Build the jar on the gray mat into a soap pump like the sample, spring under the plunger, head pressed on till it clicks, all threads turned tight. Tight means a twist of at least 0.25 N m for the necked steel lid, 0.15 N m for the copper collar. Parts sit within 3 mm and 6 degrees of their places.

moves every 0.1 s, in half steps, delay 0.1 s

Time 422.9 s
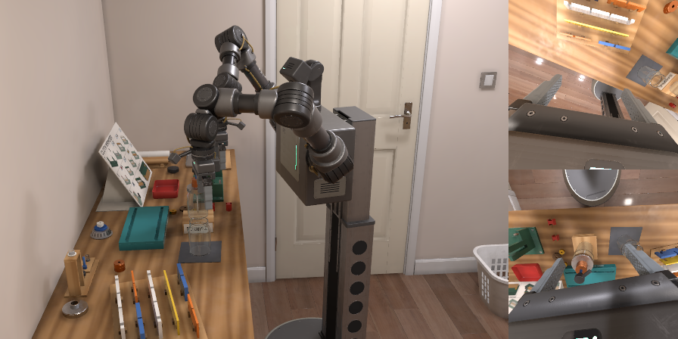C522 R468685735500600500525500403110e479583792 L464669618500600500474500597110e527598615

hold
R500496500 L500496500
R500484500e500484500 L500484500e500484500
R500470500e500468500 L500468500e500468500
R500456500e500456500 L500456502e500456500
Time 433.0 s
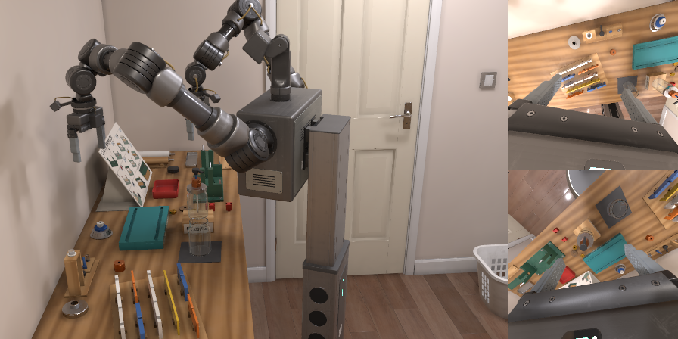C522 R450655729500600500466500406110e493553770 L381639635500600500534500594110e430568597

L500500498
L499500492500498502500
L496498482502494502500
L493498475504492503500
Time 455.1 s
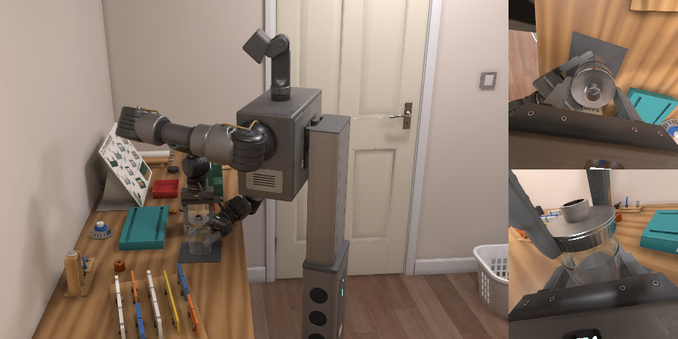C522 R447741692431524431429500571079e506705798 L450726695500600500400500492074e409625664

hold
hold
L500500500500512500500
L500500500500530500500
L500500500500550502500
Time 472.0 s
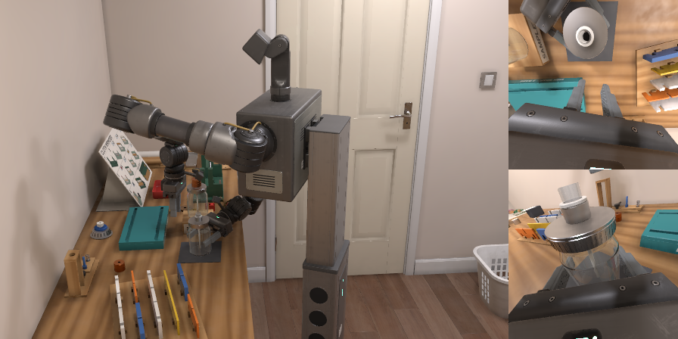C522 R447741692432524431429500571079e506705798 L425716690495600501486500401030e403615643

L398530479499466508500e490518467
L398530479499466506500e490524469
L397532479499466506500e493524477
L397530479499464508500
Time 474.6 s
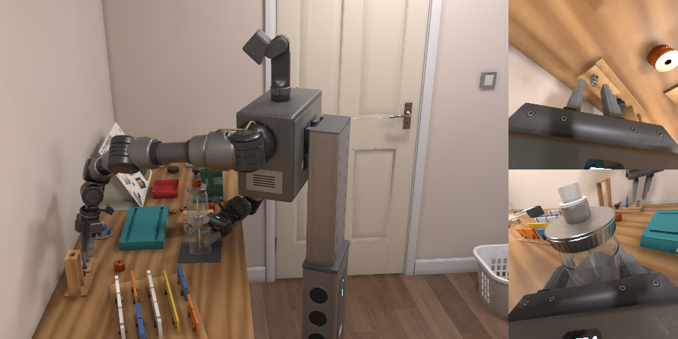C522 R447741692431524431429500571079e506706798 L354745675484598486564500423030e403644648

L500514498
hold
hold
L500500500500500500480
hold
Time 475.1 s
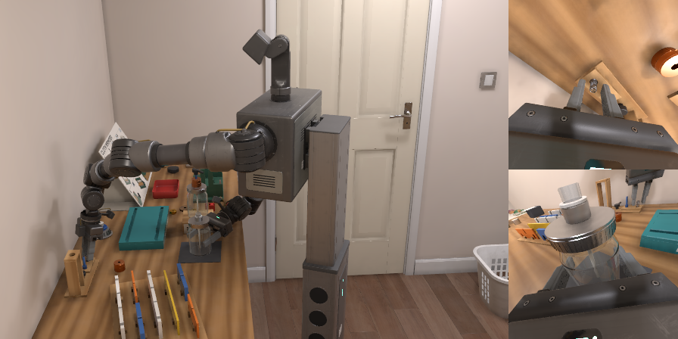C522 R447741692431524431429500571079e506706798 L355748675484598486564500423030e404647649

hold
hold
hold
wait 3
L500482500
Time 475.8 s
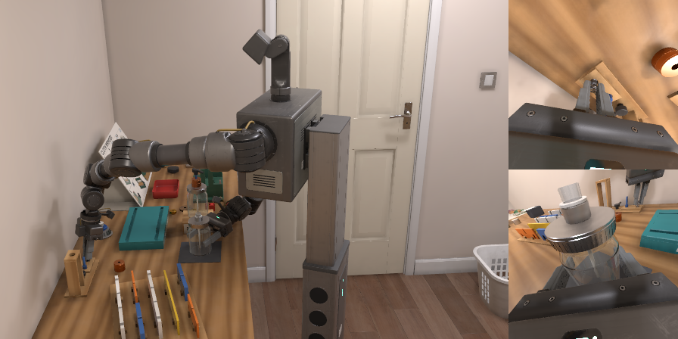C522 R447741692431524431429500571079e506706798 L354748675484598486564500423012e404647649

L504460501
L516442502500498500500
L535436506500496500500
L562438512500494500500
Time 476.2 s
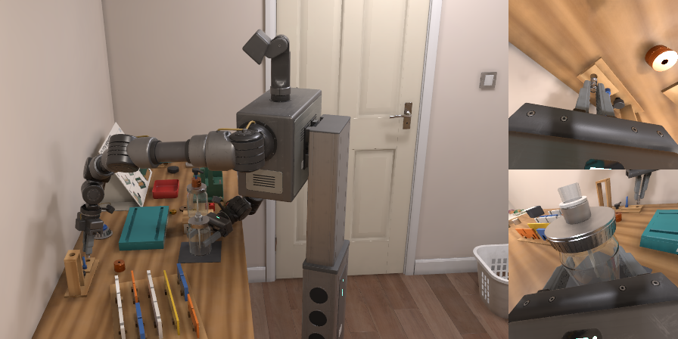C522 R447741692431524431429500571079e506706798 L356741676484598486565500424012e402641646

L585442517500490500500
L599446520500490498500
L602448521500490498500
L600448522500490498500e505446505
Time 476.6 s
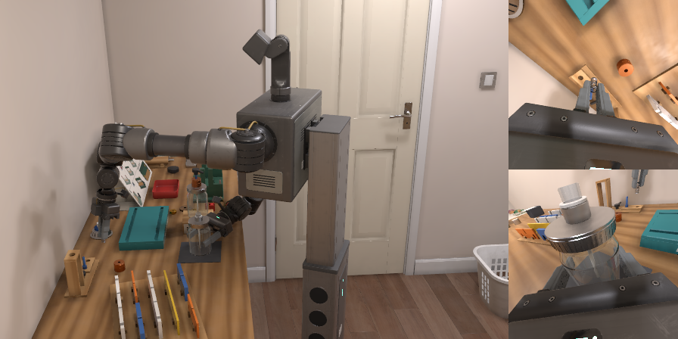C522 R447741692431524431429500571079e506706798 L372729679484598486569500428012e401630640

L600446522500488500500e511430521
L603446521500488498500e514432528
L603448521500488498500e516438532
L603450521500488498500e521436540
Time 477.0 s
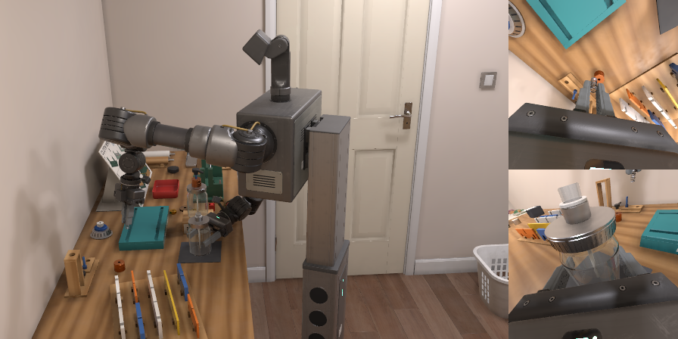C522 R447741692431524431429500571079e506706798 L392718683485598485574501433012e402618642

L603454521500488498500e523444541
L606458523500488498500e531442551
L608466523498488498500e534452558
L614478522498488496500e535470566
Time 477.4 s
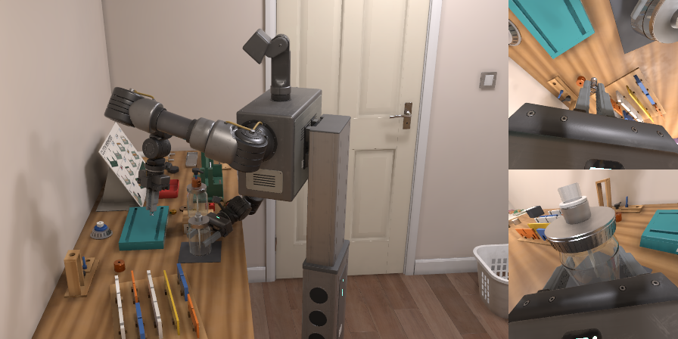C522 R447741692431524431429500571079e506705798 L413708687486598484579501439012e407606650

L616490522499488496500
L612502524500488498500
L608512523500490498500
L587514517500492498500
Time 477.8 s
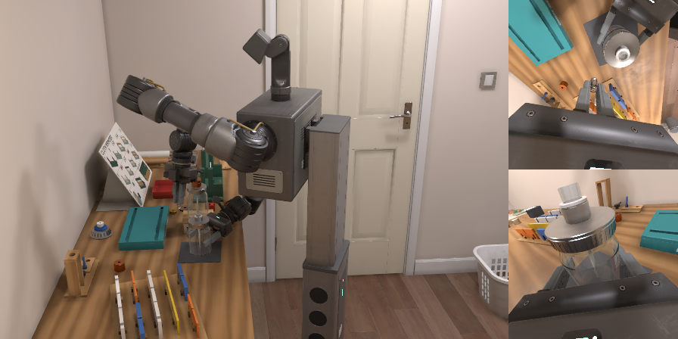C522 R447741692431524431429500571079e506705798 L436705692488598483584501446012e414602664

L560512511500494498500
L531508506
hold
hold
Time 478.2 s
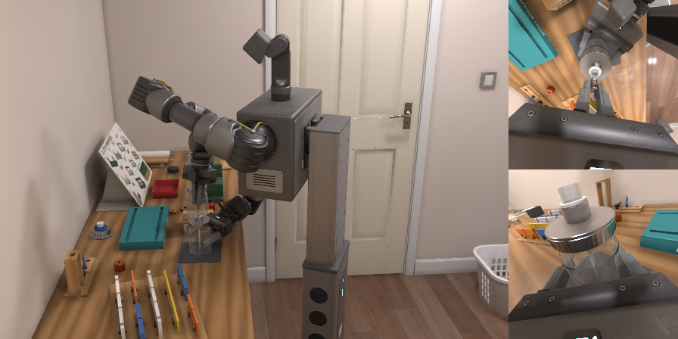C522 R447741692431524431429500571079e506705798 L450707694490598482587500450012e419605674

hold
hold
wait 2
L500508500
L500518498
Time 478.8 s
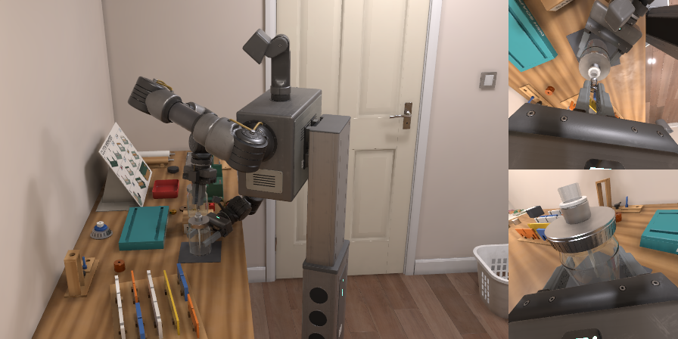C522 R447741692431524431429500571079e506705798 L450707695490598482587500450012e419605674

L500524498
L500526500
L500524500
L500520500
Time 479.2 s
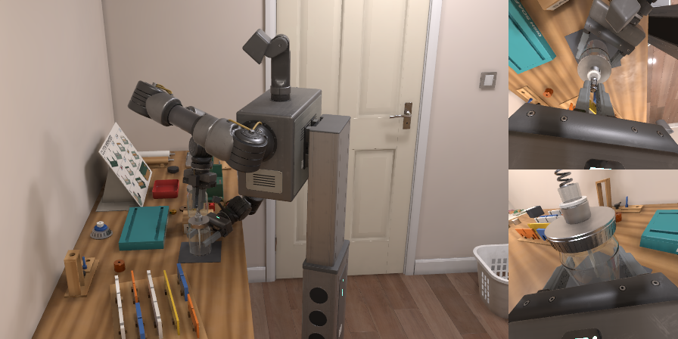C522 R447741692431524431429500571079e506705798 L450712694490598482586500450012e418610675

L500512500
L500504500
hold
hold
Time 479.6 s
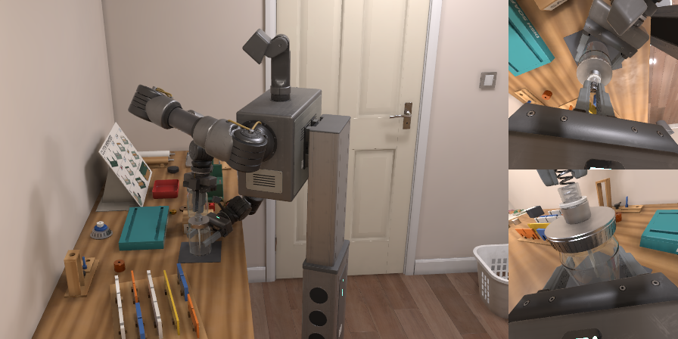C522 R447741692431524431429500571079e506705798 L450715695490598482586500450012e418612676

L500500500500500502518
hold
L500500500500500500500
hold
hold
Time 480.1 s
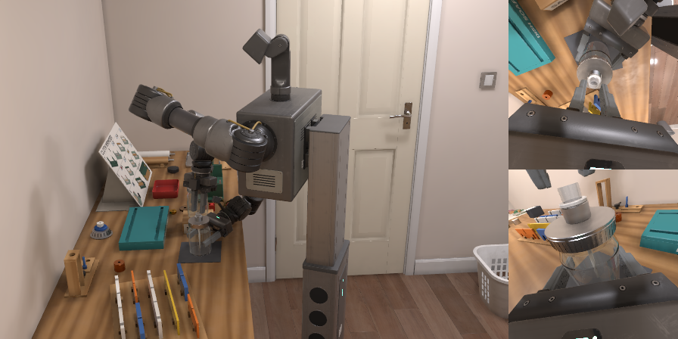C522 R447741692431524431429500571079e506705798 L450715695489598482586500450030e418612676

hold
L500490498
L498472498500498500500
L481464492502490500500e490462467
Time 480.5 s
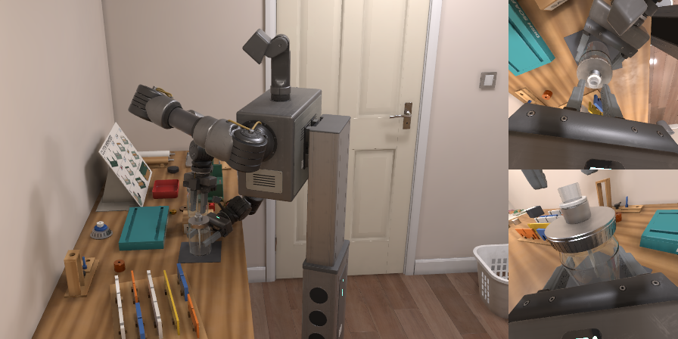C522 R447741692431524431429500571079e506705798 L450714694490598482587500450030e418612676

L451466482506480497500e471466433
L424476473509470495500e455478403
L407490465509464495500e449496387
L398500463512460497500e455506383
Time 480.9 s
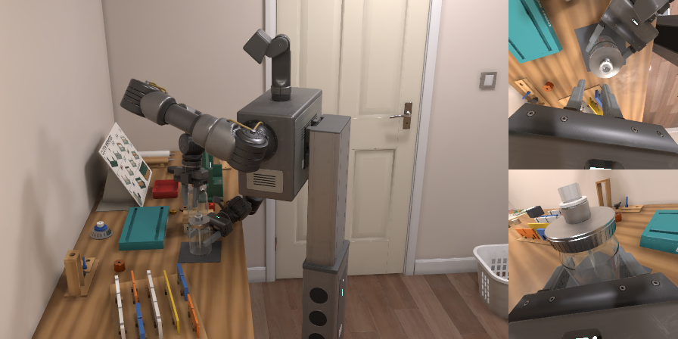C522 R447741692431524431429500571079e506705798 L441707692493599484592500461030e413605664

L397502465512458498500
L397504465512458498500
L399510466512458498500
L399518466512458500500
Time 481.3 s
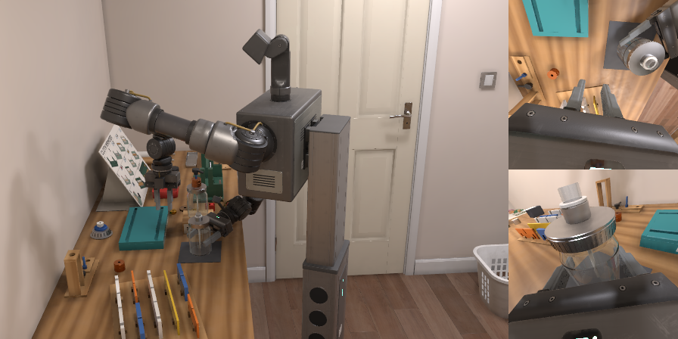C522 R447741692431524431429500571079e506705798 L420708684500600492600500490030e404607640

L399524466512458502500
L401530466513458504500e491530433
L403536468513458504500e494530440
L403542468513458506500
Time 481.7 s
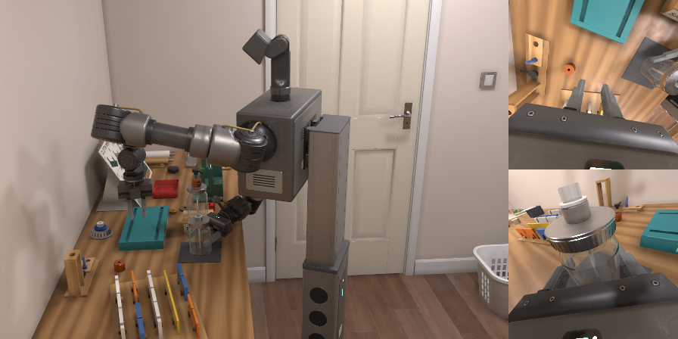C522 R447741692432524431429500571079e506705798 L399712677500600501598499521030e401614623

L405548470513458506500
L405550470511458507500
L407552469511458507500
L408552471511458509500
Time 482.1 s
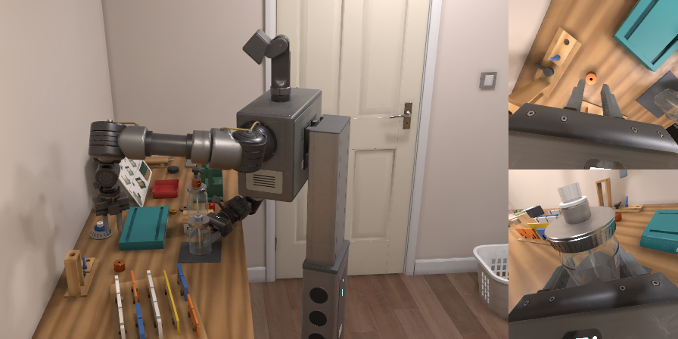C522 R447741692431524431429500571079e506705798 L376723670495599509585500552030e400626613

L407554469509458509500
L418546476507464509500e497540504
L439536484507474507500
L465520492505486505500
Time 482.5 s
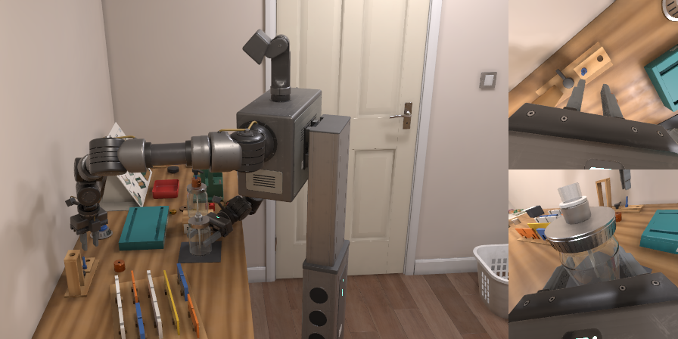C522 R447741692431524431429500571079e506705798 L360733664487598512569500572030e400633613

L486508498
L496500502500498502500
hold
hold
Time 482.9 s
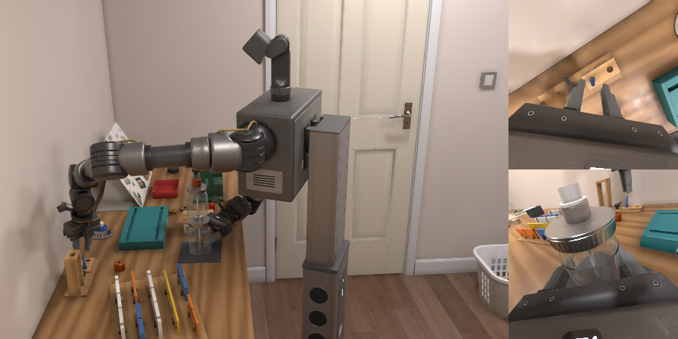C522 R447741692431524431429500571079e506705798 L355736663484598513564500577030e400636613

hold
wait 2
L502508500
L502518500
L502530498
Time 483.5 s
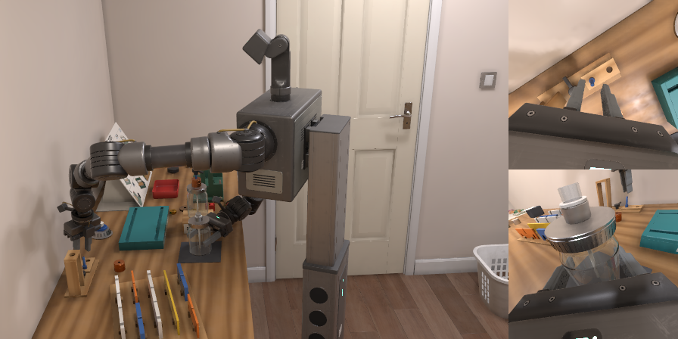C522 R447741692431524431429500571079e506705798 L355736663484598513564500577030e400636613

L502536498
L502532500
L502524500
hold
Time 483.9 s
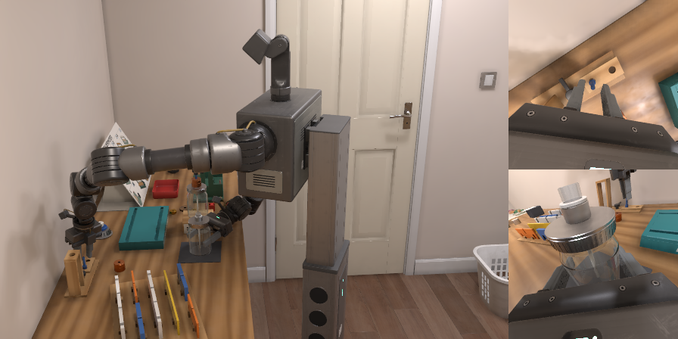C522 R447741692431524431429500571079e506705798 L356743663484598513564500577030e400641614

L500504500
hold
L500500500500500500470
hold
hold
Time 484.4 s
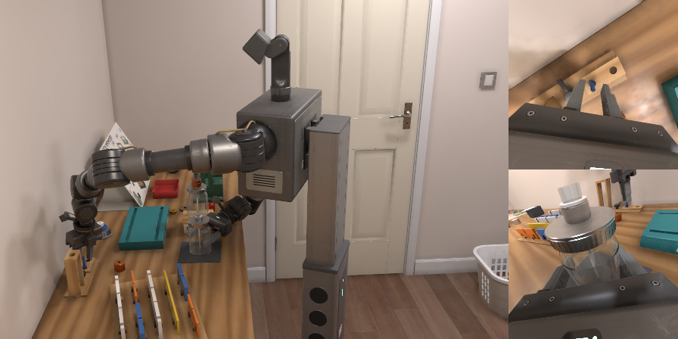C522 R447741692431524431429500571079e506705798 L356744663484598513564500577030e400642615

hold
hold
hold
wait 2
L500482500
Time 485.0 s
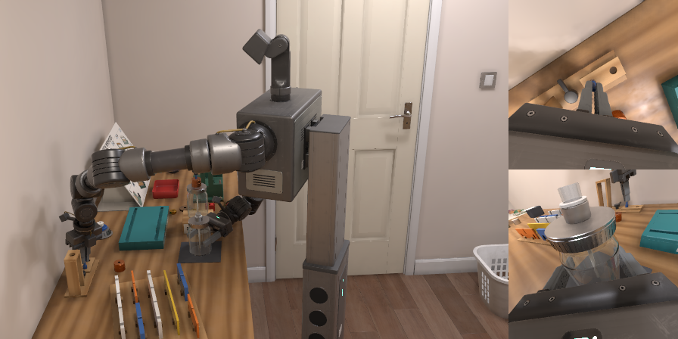C522 R447741692431524431429500571079e506705798 L356744663484598513564500577006e400642615

L502460502500502500500
L517442506500508500500e498452486
L536434512500518500500
L563436522500534500500
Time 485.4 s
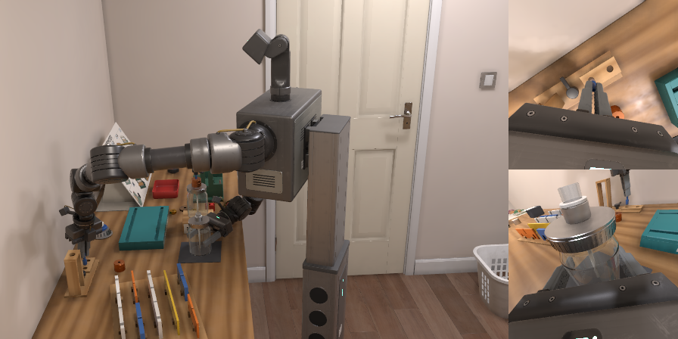C522 R447741692432524431429500571079e506705798 L357737664484598514566500575006e400637613

L587442531500546500500
L597448534500552498500
L599448536500554498500
L599448536500554498500e506452497
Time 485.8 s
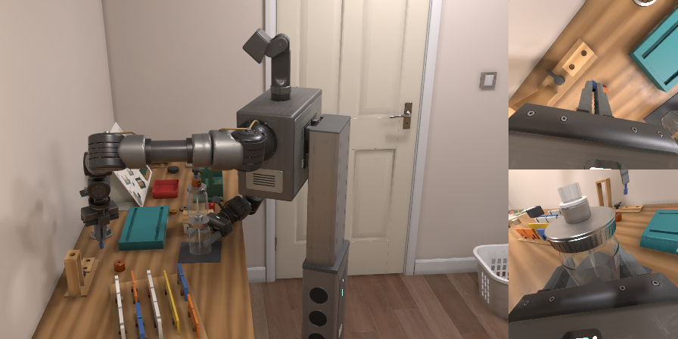C522 R447741692431524431429500571079e506705798 L373725669488598518585501553006e401626607

L599448536500554498500e505452507
L601446535500554498500e504456516
L601446535500554498500e504454518
L603450535500556500500
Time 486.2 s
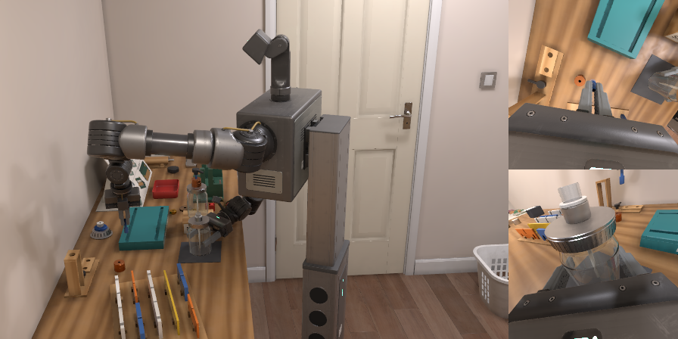C522 R447741692431524431429500571079e506705798 L393714676496598521599500517006e402617608

L603452535500556500500
L604456537500556498500
L606466537500556498500
L609480536500556498500e502476566
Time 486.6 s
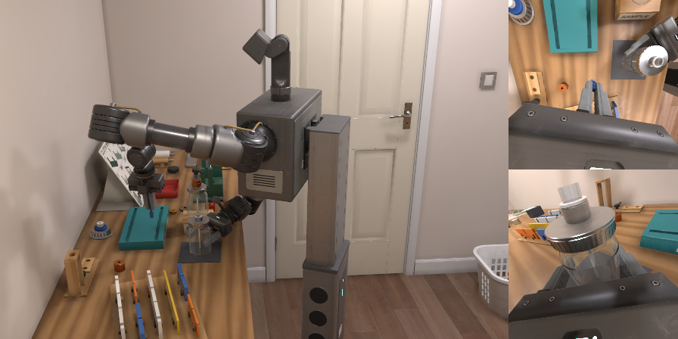C522 R447741692431524431429500571079e506705798 L415704684504598521597501477006e403609615

L611488536500558500500e504480580
L611500536500558500500e506490592
L605510535500554498500e508502596
L584516528500542498500
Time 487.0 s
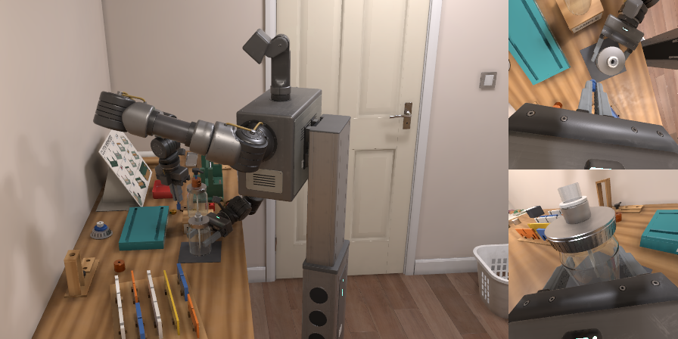C522 R447741692431524431429500571079e506705798 L437701691512598517580501440006e404605631

L557512519500528500500
L529508508500514500500
L510504501500506498500
hold
